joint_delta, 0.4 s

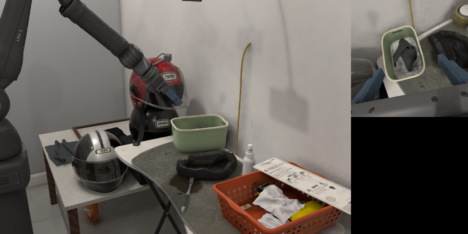R joints -4 31 101 -70 14 -97, 639 -13 227, 68 -19 -71, -27 -96 0, 110. Camera 72 -1142 603, 42 84 -34, 89 -45 -1

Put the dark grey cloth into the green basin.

done
